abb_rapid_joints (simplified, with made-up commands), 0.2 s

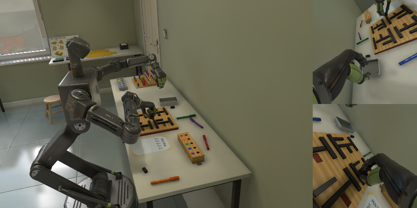R joints 63 28 -77 128 24 -84 57, 418 9 87, 24 1 -97, 82 53 21, 10, tips 15 33 124, 24 57 125, 6 59 125, -10 43 56, -22 42 51. L joints 80 65 -72 71 116 -78 -62, 516 388 141, 1 -2 -100, -41 91 -2, 27, tips 15 -26 124, 23 -67 125, 6 -68 125, -10 -40 66, -21 -39 60. Torso joints 324. Base. Camera 376 -1423 832, 5 91 -42, 99 -9 -7
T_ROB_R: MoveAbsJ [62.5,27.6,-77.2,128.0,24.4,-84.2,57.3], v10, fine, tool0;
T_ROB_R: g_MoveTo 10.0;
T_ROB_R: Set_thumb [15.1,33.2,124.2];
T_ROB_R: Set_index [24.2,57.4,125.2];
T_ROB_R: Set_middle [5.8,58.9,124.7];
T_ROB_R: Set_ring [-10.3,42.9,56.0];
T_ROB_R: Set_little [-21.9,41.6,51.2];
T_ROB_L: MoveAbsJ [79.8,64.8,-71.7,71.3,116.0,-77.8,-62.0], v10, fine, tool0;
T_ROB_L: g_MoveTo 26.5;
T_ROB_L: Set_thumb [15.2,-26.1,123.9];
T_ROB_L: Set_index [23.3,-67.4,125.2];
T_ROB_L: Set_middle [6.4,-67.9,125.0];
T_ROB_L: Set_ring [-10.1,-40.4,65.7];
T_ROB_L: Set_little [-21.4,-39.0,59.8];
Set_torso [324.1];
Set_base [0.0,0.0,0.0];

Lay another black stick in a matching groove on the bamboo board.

T_ROB_R: MoveAbsJ [62.5,27.7,-77.2,127.9,24.5,-84.1,57.2], v150, fine, tool0;
T_ROB_R: g_MoveTo 0.0;
T_ROB_R: Set_thumb [17.8,49.5,119.0];
T_ROB_R: Set_index [22.2,48.0,121.5];
T_ROB_R: Set_middle [6.0,52.5,121.7];
T_ROB_R: Set_ring [-10.7,42.5,55.6];
T_ROB_R: Set_little [-21.5,41.5,51.1];
T_ROB_L: MoveAbsJ [79.8,64.8,-71.8,71.4,115.9,-77.7,-61.9], v300, fine, tool0;
T_ROB_L: g_MoveTo 26.3;
T_ROB_L: Set_thumb [14.4,-26.3,124.0];
T_ROB_L: Set_index [23.1,-67.6,125.2];
T_ROB_L: Set_middle [6.3,-68.0,124.9];
T_ROB_L: Set_ring [-10.1,-40.5,65.9];
T_ROB_L: Set_little [-21.1,-39.0,59.8];
Set_base [-11.4,35.9,-6.9];
